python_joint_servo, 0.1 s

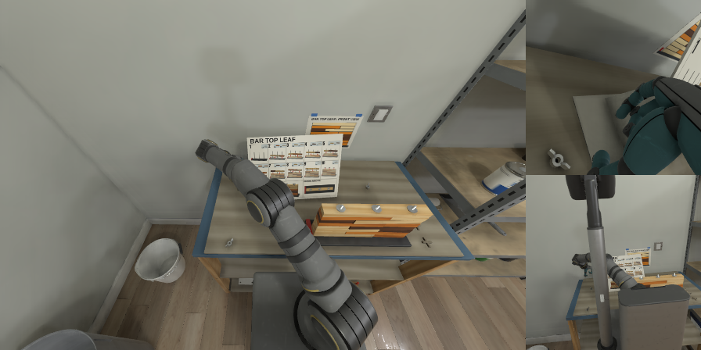R joints -37 55 5 50 -43 74 101, 571 284 153, 6 5 -100, 67 -74 0, 26, tips 13 13 90, 13 66 91, 5 37 62. Torso joints 591. Base. Head 0 47. Camera 20 160 713, 68 0 -73, 0 -100 0
arm.servo_j([-0.646, 0.956, 0.087, 0.873, -0.750, 1.289, 1.761])
arm.gripper.move(0.026)
arm.move_thumb(0.013, 0.013, 0.090)
arm.move_index(0.013, 0.066, 0.091)
arm.move_middle(0.005, 0.037, 0.062)
torso.move(0.591)
base.move(0.000, 0.000, 0.000)
head.move(0.000, 0.819)

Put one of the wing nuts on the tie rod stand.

arm.servo_j([-0.665, 1.182, 0.068, 0.666, -0.729, 1.367, 1.789])
